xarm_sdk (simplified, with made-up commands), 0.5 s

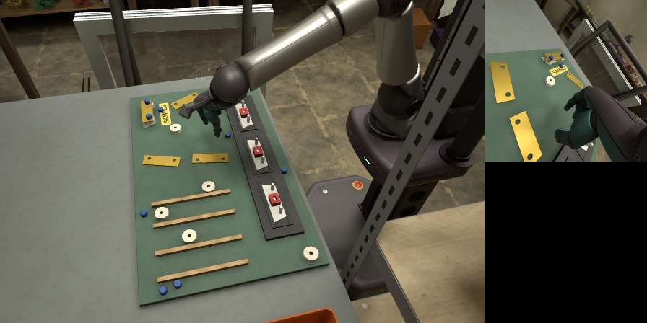R 572 -43 75, -10 -3 -99, 37 -93 -1, 26, tips 15 18 125, 15 76 126, 6 43 74, -10 41 65, -22 39 59. Base. Camera 655 669 737, -15 -65 -75, -97 23 1
arm.set_servo_cartesian([571.6, -42.8, 74.8, -179.4, 5.9, 21.7])
arm.set_gripper_position(232)
arm.move_thumb(15.0, 18.4, 124.6)
arm.move_index(15.2, 76.0, 125.9)
arm.move_middle(6.1, 43.2, 74.0)
arm.move_ring(-9.8, 40.8, 65.3)
arm.move_little(-21.8, 38.7, 59.2)
base.move(0.0, 0.0, 0.0)

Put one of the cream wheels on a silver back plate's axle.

arm.set_servo_cartesian([654.9, -110.0, 50.8, -179.7, 0.1, 39.4])
arm.set_gripper_position(231)
arm.move_thumb(14.9, 18.2, 124.6)
arm.move_index(15.2, 75.8, 125.8)
arm.move_middle(5.8, 43.4, 73.7)
arm.move_ring(-9.8, 40.2, 65.6)
arm.move_little(-21.6, 38.7, 59.2)
